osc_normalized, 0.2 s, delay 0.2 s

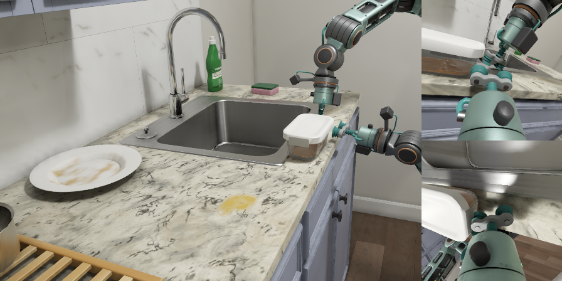R 559 -56 943, 5 33 -94, 30 -90 -30, 40. L 507 -45 941, 98 -16 10, -16 -99 -1, 40. Camera 333 1026 1340, 44 -82 -37, -89 -45 -7

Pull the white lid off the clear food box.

[-0.008, -0.066, 0.025, 0.000, 0.000, 0.000, -1.00, -0.019, 0.198, 0.019, -0.002, 0.018, 0.048, -1.00]
